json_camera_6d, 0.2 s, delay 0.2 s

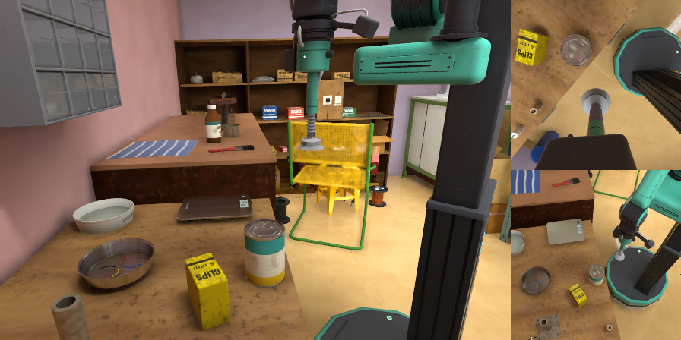R 98 -40 537, 3 95 30, 65 -24 72, 40. Camera 397, -3 -95 -30
{"arm": {"position": [0.098, -0.040, 0.537], "rotation": [-0.755, -0.176, 0.631, 0.655, -0.243, 0.716], "gripper": 0.040}}

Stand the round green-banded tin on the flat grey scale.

{"arm": {"position": [0.046, 0.019, 0.562], "rotation": [-0.755, -0.176, 0.631, 0.655, -0.241, 0.716], "gripper": 0.040}}
